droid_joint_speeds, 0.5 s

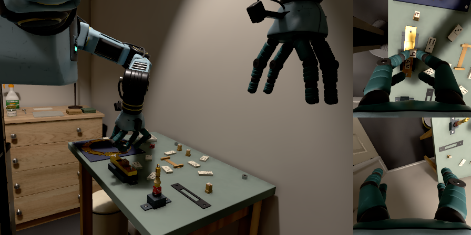R joints 103 70 -89 99 -84 102 120, 462 -360 319, 0 0 -100, 0 100 0, 112, tips 19 -66 131, 19 66 131, -19 66 131, -19 -66 131. L joints 74 17 -106 118 -107 93 127, 265 53 87, -5 26 -96, 93 37 5, 7, tips 19 13 131, 19 -10 133, -19 -20 109, -19 20 109. Torso joints 760. Base. Camera 148 -677 343, 35 92 -20, 94 -34 6

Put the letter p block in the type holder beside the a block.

[0.00, 0.00, 0.00, 0.00, 0.00, 0.00, 0.00, 0.00, 0.000, 0.000, 0.000, 0.000, 0.000, 0.000, 0.000, 0.000, 0.000, 0.000, 0.000, 0.000, -0.06, -0.05, -0.06, -0.09, -0.07, -0.04, 0.01, 1.00, 0.000, 0.000, 0.000, 0.000, 0.000, 0.000, 0.000, 0.000, 0.000, 0.000, 0.000, 0.000, 0.000, 0.000, 0.000, 0.000]
